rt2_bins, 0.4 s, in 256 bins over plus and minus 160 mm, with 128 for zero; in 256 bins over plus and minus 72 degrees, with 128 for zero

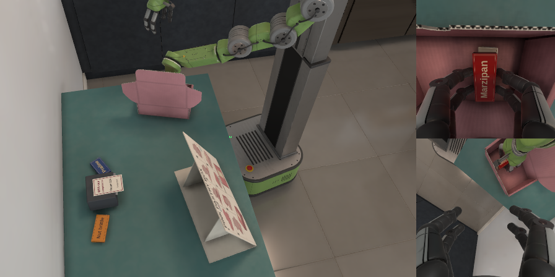R 515 -264 335, 0 0 -100, 87 49 0, 86, tips 19 -51 147, 18 51 147, -18 51 147, -18 -51 146. L 530 -65 32, 0 1 -100, -86 51 0, 37, tips 19 25 147, 18 -29 147, -18 -28 147, -18 25 146. Base. Camera 962 1123 1428, -28 -53 -80, -91 42 4

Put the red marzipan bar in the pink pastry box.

0 128 128 128 128 128 128 81 128 128 128 128 128 128 128 128 128 128 128 128 128 128 128 128 128 128 161 128 134 128 128 122 128 128 122 128 128 134 128 128 128 128
